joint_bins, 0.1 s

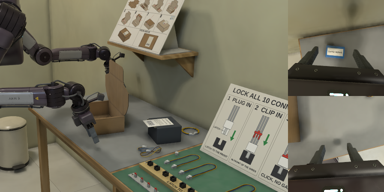R joints -30 -9 18 127 -31 -74 11, 354 -266 858, 34 0 -94, 1 -100 0, 60. L joints 36 13 7 53 -29 -60 13, 708 339 881, 46 -3 -89, -7 -100 0, 96. Torso joints 811. Base. Camera -36 -1549 1452, 41 86 -30, 91 -42 3

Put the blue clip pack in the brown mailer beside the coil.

128 128 128 128 128 128 128 138 128 128 126 124 130 132 127 222 128 128 128 128
